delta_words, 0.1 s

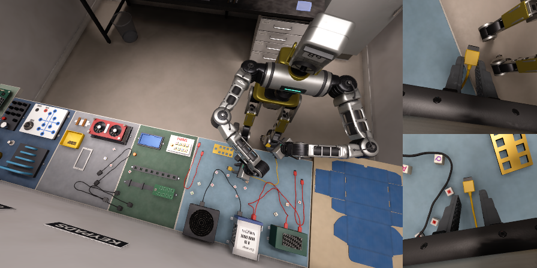R 137 1026 171, -41 90 16, 37 0 93, 31. L 334 1001 283, -30 90 32, 73 0 69, 20. Base. Camera 1935, -5 94 34, 100 5 0

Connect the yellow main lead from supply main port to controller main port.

R left 10 down 25 away 2 cw 3 close 2 L right 0 close 20
